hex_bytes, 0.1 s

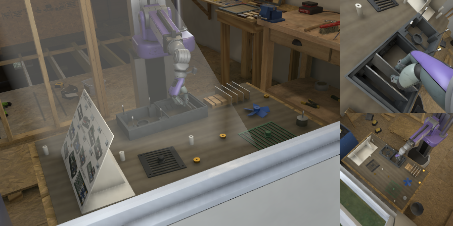R 14 808 1570, 38 92 12, -77 38 -52, 0, tips 16 39 121, 24 54 121, 8 52 123, -8 29 64, -17 31 56. Base. Camera 870, -3 48 88, 100 7 0

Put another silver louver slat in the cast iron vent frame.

8017F9818800800800FFF800800800800800800800800800800800800800800800800800800
